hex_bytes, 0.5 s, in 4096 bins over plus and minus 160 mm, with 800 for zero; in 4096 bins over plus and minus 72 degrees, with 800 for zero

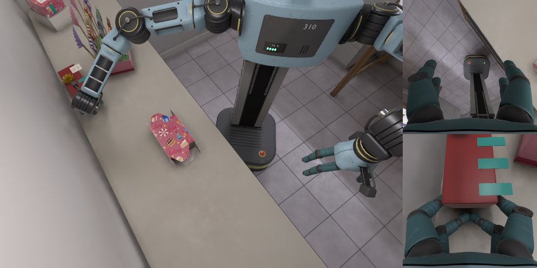R -506 801 538, -41 77 49, 79 3 62, 73, tips 19 -44 130, 19 45 131, -19 6 124, -19 -7 125. L 331 560 165, 0 100 0, -99 0 14, 112, tips 19 66 131, 19 -66 131, -19 -66 131, -19 66 131. Base. Camera 1680, -2 90 43, 100 2 0

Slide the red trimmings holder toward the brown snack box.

7017EF7028008008007B880080080080080D8008008008008008008007FE8007FF8008008000008008008008008008008008008008008008007FF7FE7FF
